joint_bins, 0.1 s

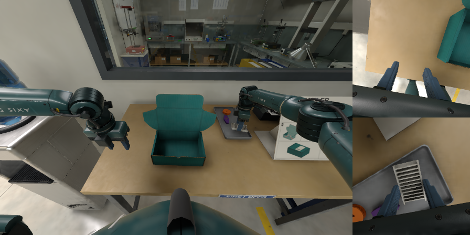R joints 86 26 -111 35 -79 77 -65, 620 -349 49, -3 -10 -99, -96 27 0, 47. L joints 120 57 -123 129 -90 72 -111, 376 223 162, 14 1 -99, 0 -100 -1, 50. Torso joints 447. Base. Head 2 40. Camera 115 2 525, 77 2 -64, 3 -100 0

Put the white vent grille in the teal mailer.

139 138 122 150 130 128 129 94 128 128 128 128 128 128 128 116 128 128 128 128 128 128
